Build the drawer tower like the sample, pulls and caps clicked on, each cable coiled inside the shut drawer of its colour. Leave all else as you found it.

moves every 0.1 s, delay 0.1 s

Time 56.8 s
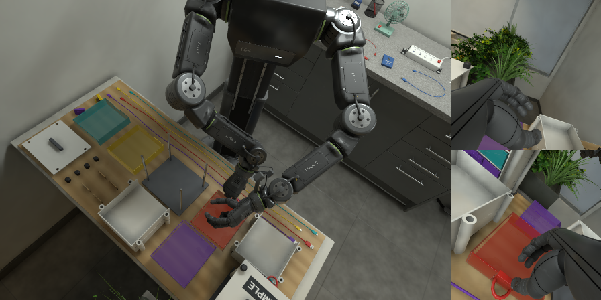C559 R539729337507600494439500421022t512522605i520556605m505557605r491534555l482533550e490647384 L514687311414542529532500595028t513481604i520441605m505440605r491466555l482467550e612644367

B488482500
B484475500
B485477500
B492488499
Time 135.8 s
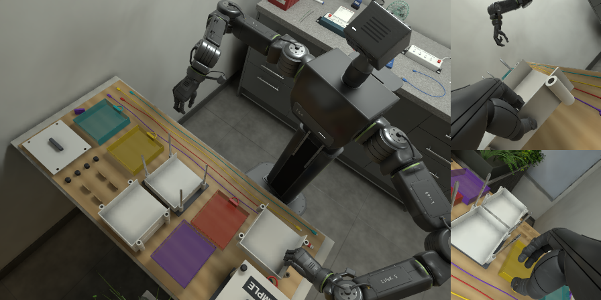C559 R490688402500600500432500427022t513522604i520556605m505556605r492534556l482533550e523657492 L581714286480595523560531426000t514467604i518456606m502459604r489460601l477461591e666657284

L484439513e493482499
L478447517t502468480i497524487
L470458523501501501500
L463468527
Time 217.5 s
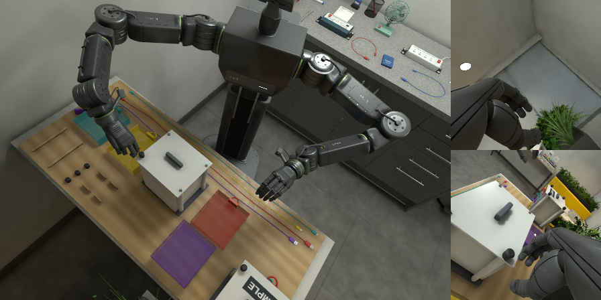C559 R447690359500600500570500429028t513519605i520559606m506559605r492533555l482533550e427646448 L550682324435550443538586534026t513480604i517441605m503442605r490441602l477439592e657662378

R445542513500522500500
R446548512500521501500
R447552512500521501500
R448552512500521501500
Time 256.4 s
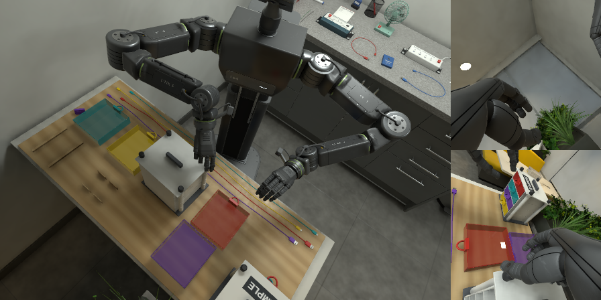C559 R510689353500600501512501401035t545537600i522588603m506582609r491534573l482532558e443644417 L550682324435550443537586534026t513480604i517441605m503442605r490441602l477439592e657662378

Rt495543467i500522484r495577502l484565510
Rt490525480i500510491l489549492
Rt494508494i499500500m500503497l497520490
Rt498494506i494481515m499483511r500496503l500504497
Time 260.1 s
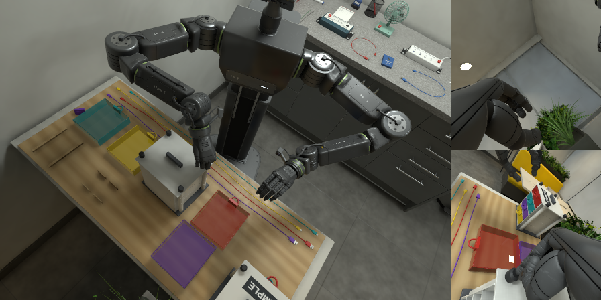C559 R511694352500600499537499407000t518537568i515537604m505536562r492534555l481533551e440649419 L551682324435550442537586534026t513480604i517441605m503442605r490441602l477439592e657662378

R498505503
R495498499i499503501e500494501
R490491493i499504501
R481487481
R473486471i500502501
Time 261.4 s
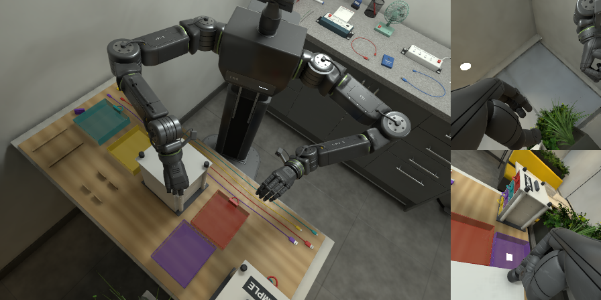C559 R492693329500600500537500407000t518537568i515538604m505536562r492534555l481533551e443651415 L550682324436550443537586534026t513480604i517441605m503442605r490441602l477439592e657662378

R497514501
R496513501
Ri499504502
hold
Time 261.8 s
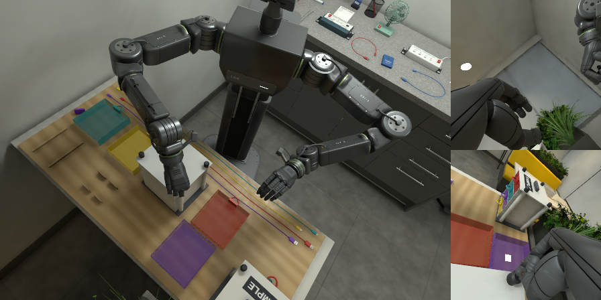C559 R492694329500600499537499407000t518537568i516535602m505536562r492534555l481533551e444651415 L551682324435550442537586534026t513480604i517441605m503442605r490441602l477439592e657662378

R496512504i499506503
hold
Ri499508503
R496512502i498508503
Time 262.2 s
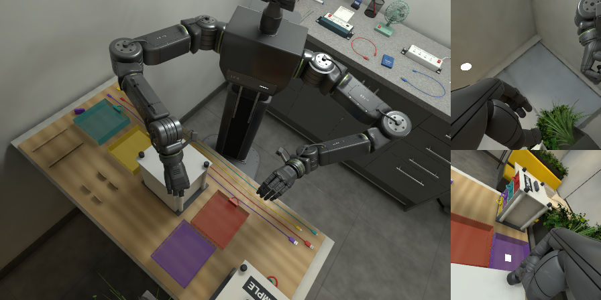C559 R492694329500600499537499407000t518537568i515535603m505536562r492534555l481533551e444651415 L551682324435550442537587533026t513480604i517441605m503442605r490441602l477439592e657662378

R496509502i498509503
R495504503i498510503
R492497506i498510503
R487491510i498510503
R477487518i498509502
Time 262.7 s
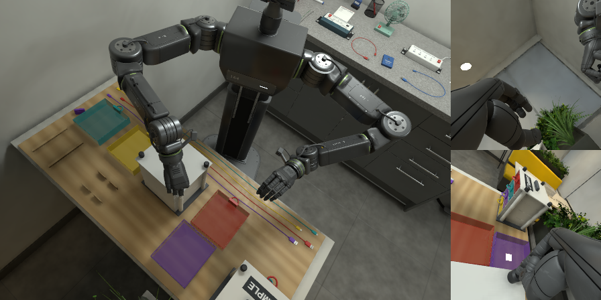C559 R491694330500600500537500407000t518537568i515539604m505536562r492534555l481533551e443651415 L551682324435550443537586534026t513480604i517441605m503442605r490441602l477439592e657662378

R468485529i499503501
R458489540i500498499
R450495546i501497499e472501552
R446501548
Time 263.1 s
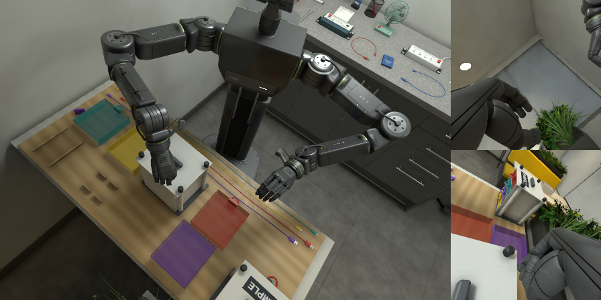C559 R481690337500600499537500407000t518537568i514543606m505536562r492534555l481533551e436650425 L550682324435550443537586534026t513480604i517441605m503442605r490441602l477439592e657662378

R447504545i500498499
R456508538i500499500
R467510529
R481513519
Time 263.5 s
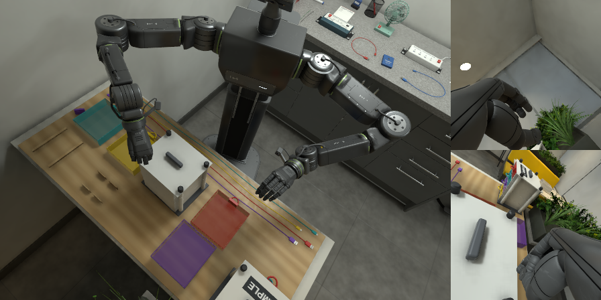C559 R462691353500600499537499407000t518537568i514540604m505536562r492534555l481533551e428652444 L550682324435550443538586534026t513480604i517441605m503442605r490441602l477439592e657662378

R491513510
R497513504
R499512502
R498513502
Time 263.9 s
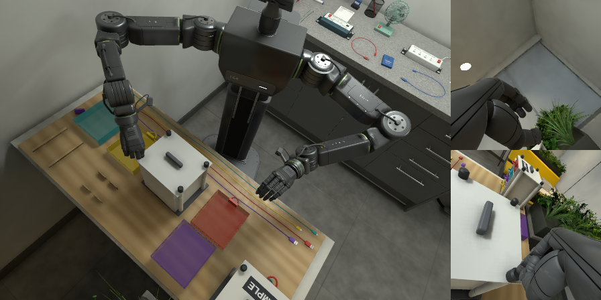C559 R458694357500600499537499407000t518537568i515540605m505536562r492534555l481533551e426654450 L551682324435550442537586534026t513480604i517441605m503442605r490441602l477439592e657662378

hold
R497512503
hold
hold
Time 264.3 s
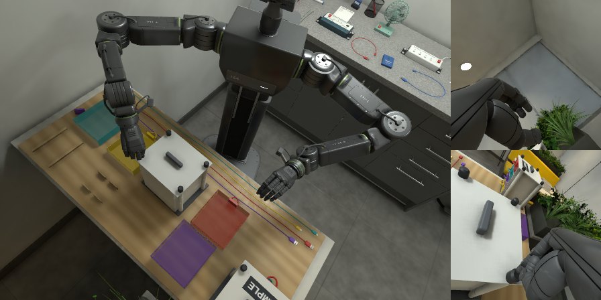C559 R458694357500600498537499407000t518537568i515539604m505536562r492534555l481533551e426654450 L551682324435550442537586534026t513480604i517441605m503442605r490441602l477439592e657662378

hold
hold
R497513503i499502501
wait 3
R497509503i499503501
R498505503
R500498506i499503501
R505490511i499503501
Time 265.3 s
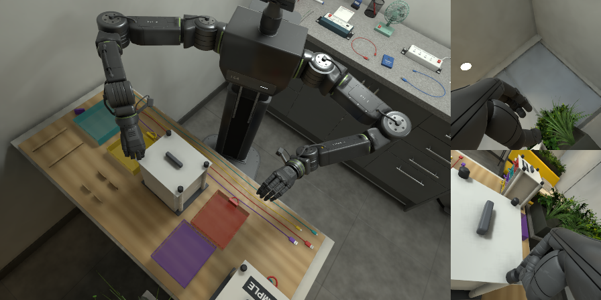C559 R458694357500600499537499407000t518537568i514540604m505536562r492534555l481533551e426654450 L551682324435550443537586534026t513480604i517441605m503442605r490441602l477439592e657662378

R515486521
R526485532i500499500
R535490542i500498499
R539497547e498498526
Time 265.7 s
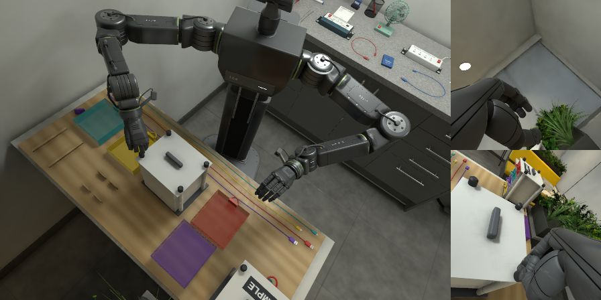C559 R461691363500600500537500407000t518537568i514542605m505536562r492534555l481533551e426654454 L550682324436550443538586534026t513480604i517441605m503442605r490441602l477439592e657662378

R536505543e499499522
R529510534
R519513522
R510514512
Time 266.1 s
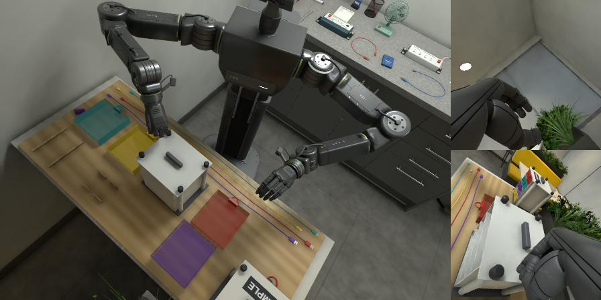C559 R474691378499600499536500407000t518537568i514540604m505536562r492534555l481533551e425653462 L550682324435550442538586533026t513480604i517441605m503442605r490441602l477439592e657662378

R504513505
R502512503i500502501
R501511503i500498500
R501511504i500497499
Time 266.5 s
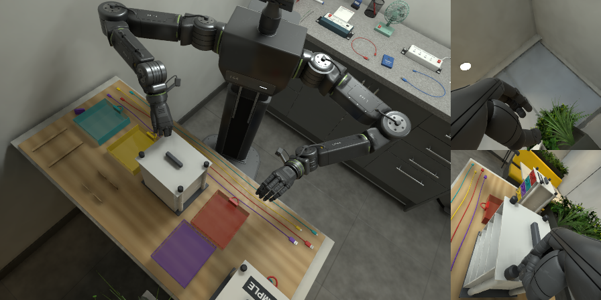C559 R476694380500600499536499407000t518537568i514542605m505536562r492534555l481533551e425654464 L550682324436550443538586534026t513480604i517441605m503442605r490441602l477439592e657662378

Ri500498499
R501510504i500497499
Ri500501500
hold
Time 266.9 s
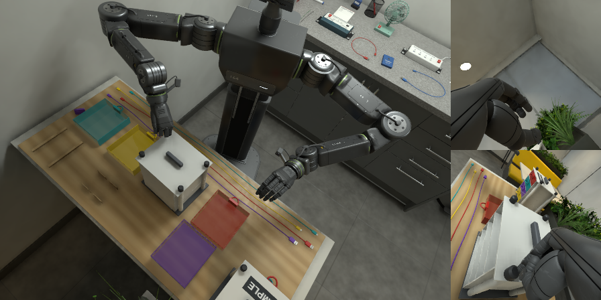C559 R476695379500600499536499407000t518537568i514540604m505536562r492534555l481533551e425654464 L550682324435550443537586534026t513480604i517441605m503442605r490441602l477439592e657662378

Ri500501500
Ri500502501
Ri501497499
hold
R501510504i501496499
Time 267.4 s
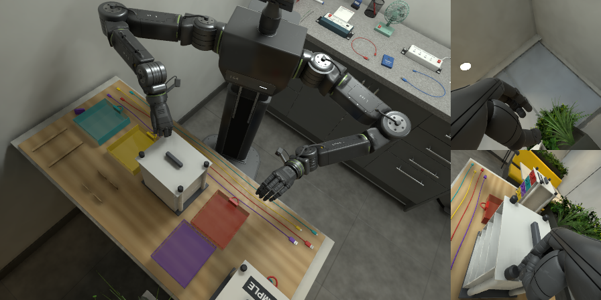C559 R476695380500600499536499407000t518537568i514542605m505536562r492534555l481533551e425655464 L550682324436550443538586534026t513480604i517441605m503442605r490441602l477439592e657662378

R501511504
Ri500497499
R500512505i500499500
Ri500498499
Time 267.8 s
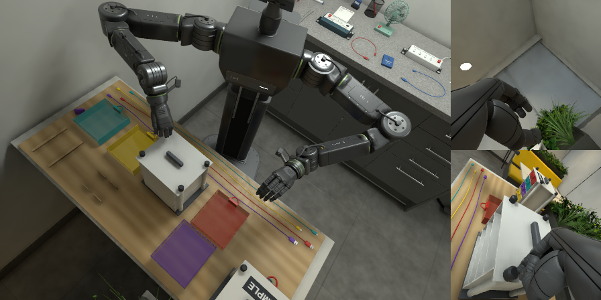C559 R476695379500600499537499407000t518537568i515538603m505536562r492534555l481533551e425655464 L551682324435550443537586534026t513480604i517441605m503442605r490441602l477439592e657662378

hold
R499512505i500497499
hold
Ri501495498
hold
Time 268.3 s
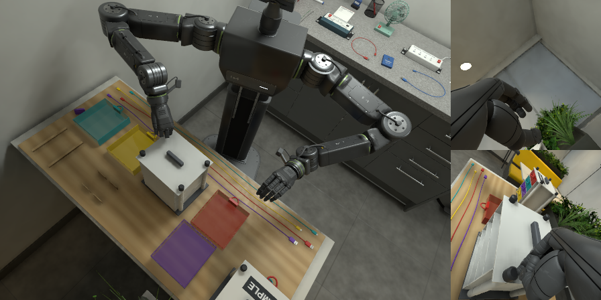C559 R477695379500600499537499407000t518537568i515536603m505536562r492534555l481533551e425655463 L551682324435550443537586534026t513480604i517441605m503442605r490441602l477439592e657662378

Ri501495498
hold
Ri501496498
Ri501495498
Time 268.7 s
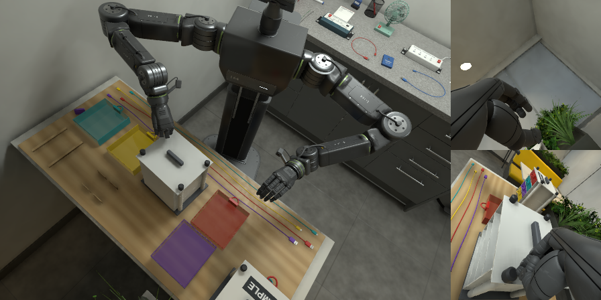C559 R477696379500600499537499407000t518537568i516534602m505536562r492534555l481533551e425655463 L551682324435550443537586534026t513480604i517441605m503442605r490441602l477439592e657662378

hold
R498507506
R499503506
R499496505
